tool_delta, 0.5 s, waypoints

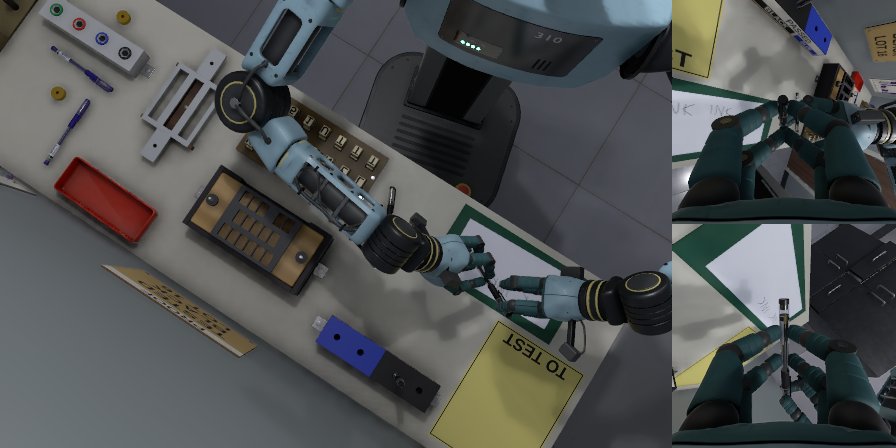R 235 1066 44, 73 67 -14, 60 -53 59, 3, tips 18 -9 130, 19 10 130, -19 11 130, -19 -8 130. L 272 1023 -2, -67 74 4, -73 -67 16, 3, tips 19 8 130, 19 -11 130, -19 -4 130, -19 6 130. Base. Camera 1186, -1 99 11, 100 1 0

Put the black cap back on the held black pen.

R495500499500499500497t500524485i500462469m500461469r500537471 L508500494500498500497t499474484i499541467m500536469r500464470 B500500500
